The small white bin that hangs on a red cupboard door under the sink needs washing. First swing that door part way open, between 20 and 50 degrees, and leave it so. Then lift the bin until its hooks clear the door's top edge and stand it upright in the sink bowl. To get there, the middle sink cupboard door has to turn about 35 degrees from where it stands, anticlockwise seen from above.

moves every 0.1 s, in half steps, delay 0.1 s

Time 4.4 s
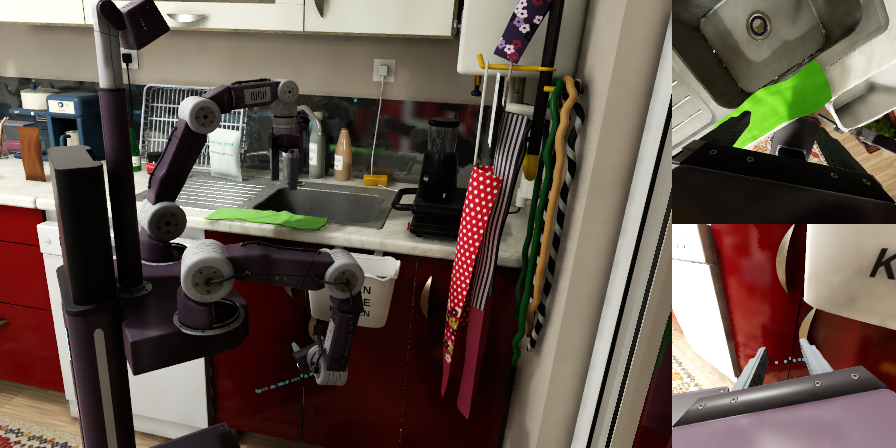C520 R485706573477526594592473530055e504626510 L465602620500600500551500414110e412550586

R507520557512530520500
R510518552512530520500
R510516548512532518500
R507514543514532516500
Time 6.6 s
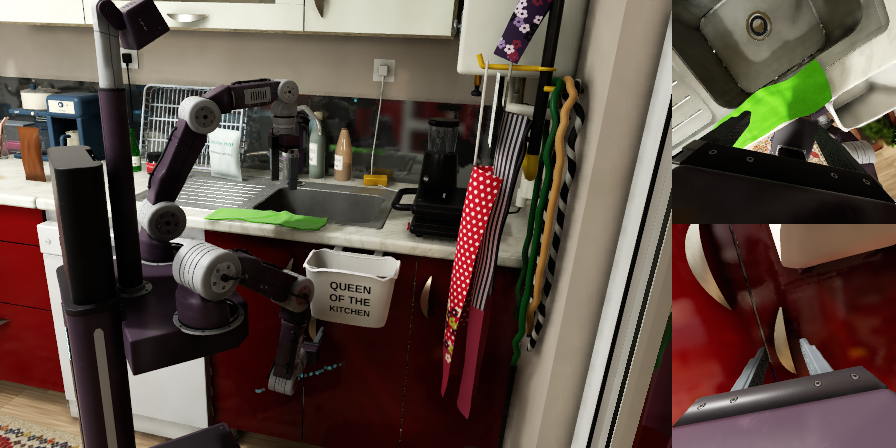C520 R489712602525500597597500475055e475650539 L465602620500600500551500414110e412550586

hold
hold
hold
R500502502
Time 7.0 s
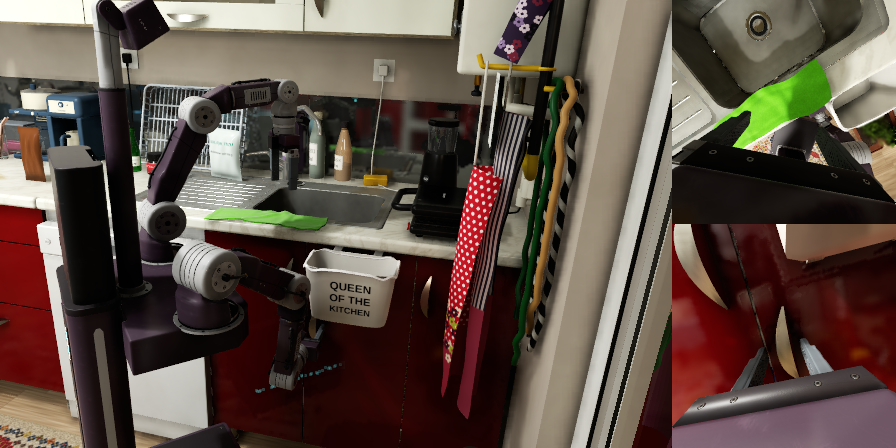C520 R489712605525500597597500475055e474650541 L465602620500600500551500414110e412550586

R500502502500500500460 L498504498500498500460
R498502502500500500460 L504510484500492498460
R498502500500500500460 L510516467501484496460
R498502500500500500460 L521522446503476494472
R494502499500498500477 L529528431503468494500
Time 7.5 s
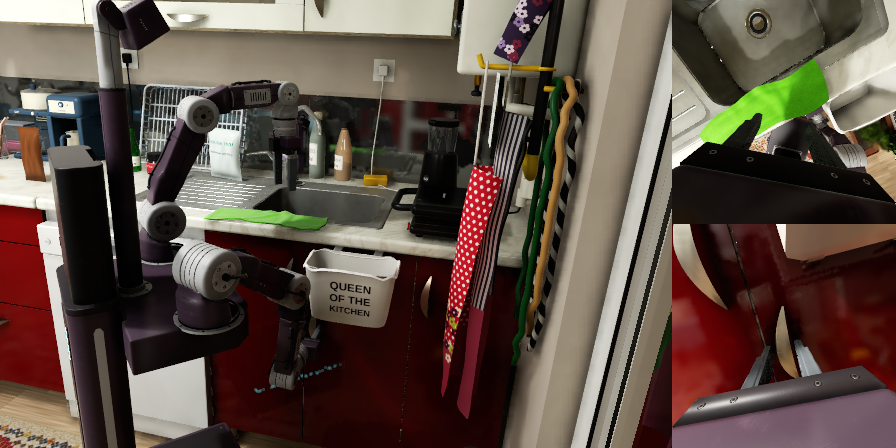C520 R490712605526500597597500474021e474650541 L467604615501600501558500419061e410548583

R491502489500494500500 L530530425501464492500
R489502476500490500500 L530530423501464492500
R487502458500488500500 L530530423501464492500
R487502444500484500500 L532530423501462492500
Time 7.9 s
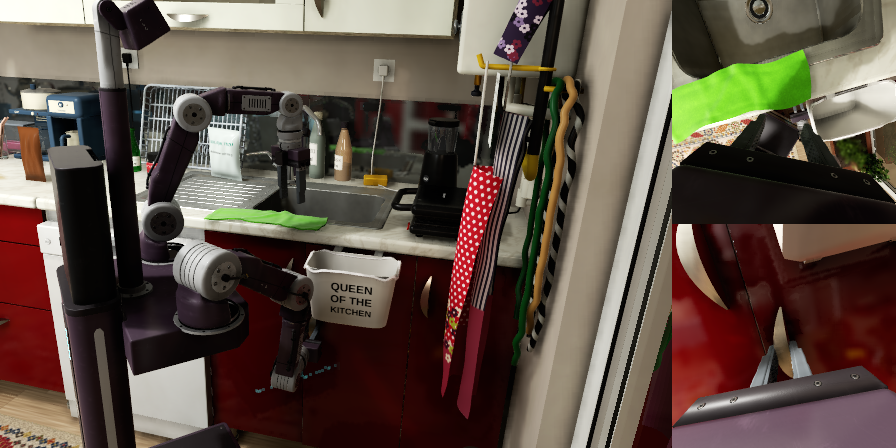C520 R490712601522500598598500478021e478650537 L474610599505600504577499437061e409547577

R490502440500482500500 L532530423501462492500
R493502441500482500500 L532530423501464492500
R496502439500484500500 L532530425501464492500
R498502439500484500500 L530532425501464492500
